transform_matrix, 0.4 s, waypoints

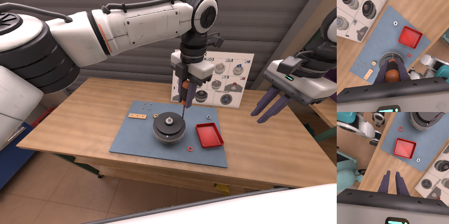R 342 -353 210, 0 1 -100, 100 7 0, 20. L 451 -120 207, 0 0 -100, -87 -49 0, 29. Base. Head -8 49. Camera 147 -11 510, 65 -9 -75, -14 -99 0
right matrix: -0.075 0.997 0.000 0.342 0.997 0.075 0.005 -0.353 0.005 0.001 -1.000 0.210; gripper: 0.020
left matrix: 0.488 -0.873 0.003 0.451 -0.873 -0.488 0.000 -0.120 0.002 -0.003 -1.000 0.207; gripper: 0.029
base: 0.000 0.000 0.000
head: -0.143 0.855

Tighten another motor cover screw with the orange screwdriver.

right matrix: -0.075 0.997 0.000 0.342 0.997 0.075 0.005 -0.353 0.005 0.000 -1.000 0.210
left matrix: -0.349 -0.937 0.003 0.453 -0.937 0.349 -0.002 -0.119 0.001 -0.003 -1.000 0.206; gripper: 0.000
